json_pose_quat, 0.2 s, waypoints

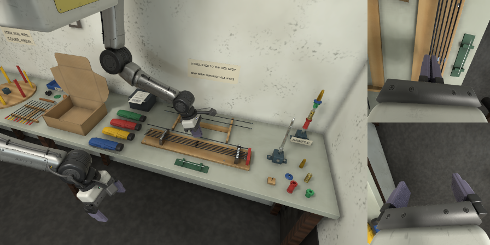R 195 -260 98, 42 0 -91, 0 -100 0, 94. L 365 163 72, 37 0 -93, 0 -100 0, 2. Base. Camera 535 -520 742, -25 72 -65, 95 32 -1
{"right": {"position": [0.195, -0.260, 0.098], "rotation": [0.001, 0.976, 0.002, 0.217], "gripper": 0.094}, "left": {"position": [0.365, 0.163, 0.072], "rotation": [0.001, -0.982, -0.002, -0.187], "gripper": 0.002}, "base": [0.000, 0.000, 0.000]}

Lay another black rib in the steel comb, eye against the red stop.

{"left": {"position": [0.365, 0.163, 0.064], "gripper": 0.000}}
